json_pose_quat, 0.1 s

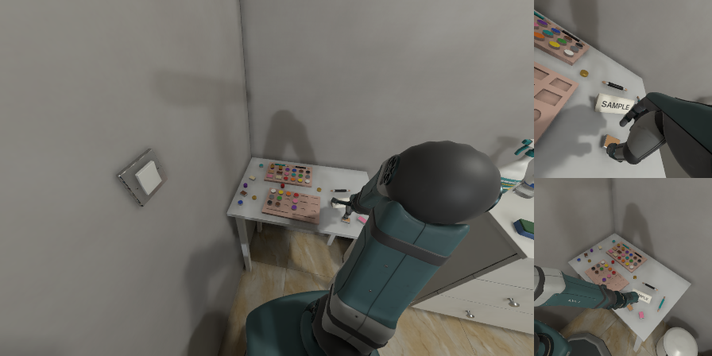R 424 -252 52, 4 5 -100, 74 -67 0, 22, tips 15 21 124, 15 73 125, 6 43 74. Base. Camera 22 160 687, 72 -11 -68, -15 -99 0
{"arm": {"position": [0.424, -0.252, 0.052], "rotation": [0.015, -0.914, -0.404, -0.031], "gripper": 0.022, "thumb": [0.015, 0.021, 0.124], "index": [0.015, 0.073, 0.125], "middle": [0.006, 0.043, 0.074]}, "base": [0.000, 0.000, 0.000]}

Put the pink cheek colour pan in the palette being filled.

{"arm": {"position": [0.402, -0.301, 0.047], "rotation": [0.015, -0.941, -0.335, -0.044], "middle": [0.006, 0.044, 0.075]}}
